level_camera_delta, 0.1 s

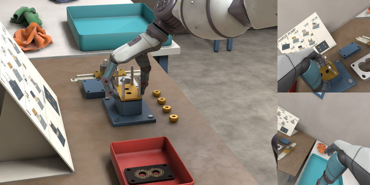R 57 140 1794, 0 100 0, -99 0 -13, 119, tips 21 -14 152, 30 130 154, 6 130 155. L -27 514 1188, -3 100 -1, 97 3 25, 54, tips 21 -19 153, 34 -94 154, 9 -94 154. Camera 585, 0 40 92, 100 -1 0

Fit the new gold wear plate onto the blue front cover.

R501500500 L500504500500500500485t502473495i499513498m500513497
